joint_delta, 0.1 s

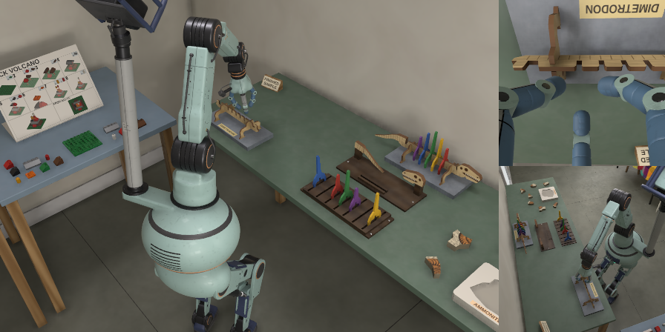R joints -10 10 112 -10 44 -18, 424 51 109, 9 -7 -99, 82 56 3, 35, tips 0 -26 147, 22 13 146, -22 13 147. Torso joints 198. Base. Camera -1156 -811 1282, 68 37 -64, 44 -90 -5

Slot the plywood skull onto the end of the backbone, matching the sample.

R562486520502494437501t500500500i500500500m499500500 B500500500
